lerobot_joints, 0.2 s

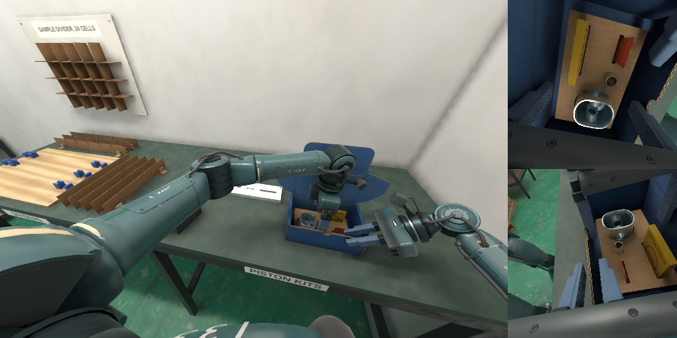R joints 41 40 -40 90 -76 80 -69, 458 -114 75, -13 81 -58, 99 16 0, 20. L joints 77 3 -80 67 -106 93 -19, 512 -28 67, 1 0 -100, -99 -15 -1, 104. Torso joints 403. Base. Head 22 36. Camera 111 33 497, 76 30 -58, 37 -93 0
{"right_j1.pos": 40.5, "right_j2.pos": 39.7, "right_j3.pos": -39.9, "right_j4.pos": 90.1, "right_j5.pos": -75.6, "right_j6.pos": 79.9, "right_j7.pos": -68.9, "right_grip.pos": 18, "left_j1.pos": 77.3, "left_j2.pos": 3.4, "left_j3.pos": -80.0, "left_j4.pos": 67.2, "left_j5.pos": -105.6, "left_j6.pos": 93.3, "left_j7.pos": -18.9, "left_grip.pos": 95, "t1.pos": 402.5, "forward.pos": 0.0, "left.pos": 0.0, "turn_left.pos": 0.0, "pan.pos": 21.8, "tilt.pos": 35.5}

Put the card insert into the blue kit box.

{"right_j1.pos": 40.6, "right_j2.pos": 39.8, "right_j3.pos": -39.8, "right_j4.pos": 90.1, "right_j5.pos": -75.5, "right_j6.pos": 80.0, "right_j7.pos": -68.9, "right_grip.pos": 18, "left_j1.pos": 77.5, "left_j2.pos": 3.3, "left_j3.pos": -80.0, "left_j4.pos": 66.9, "left_j5.pos": -105.5, "left_j6.pos": 93.5, "left_j7.pos": -19.2, "left_grip.pos": 95, "t1.pos": 402.5, "forward.pos": 0.0, "left.pos": 0.0, "turn_left.pos": 0.0, "pan.pos": 21.8, "tilt.pos": 35.5}
